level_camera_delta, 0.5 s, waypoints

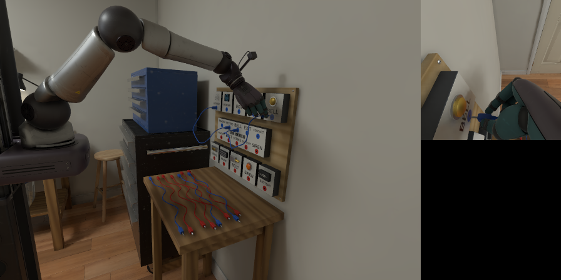R 196 72 762, 55 74 38, 30 25 -92, 1, tips 15 35 125, 16 58 127, 7 44 68, -10 41 61, -22 40 55. Base. Camera 456, 1 23 97, 100 -4 0

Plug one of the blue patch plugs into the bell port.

R508506502501505498499t500508498i501491497m500500499r500500500l501501500
